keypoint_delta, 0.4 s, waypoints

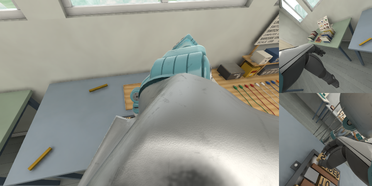R 24 618 236, 0 100 0, 17 0 -99, 23, tips 15 28 124, 24 66 125, 7 66 125. L -468 306 -235, 0 100 0, 94 0 -34, 96, tips 15 12 123, 21 -106 124, 4 -106 125. Base. Head -70 51. Camera 685, 0 77 63, 100 0 0

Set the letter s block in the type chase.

R499521499503500486498500515t501513497i499495499m499493497 L500500500 B500500500 E501500
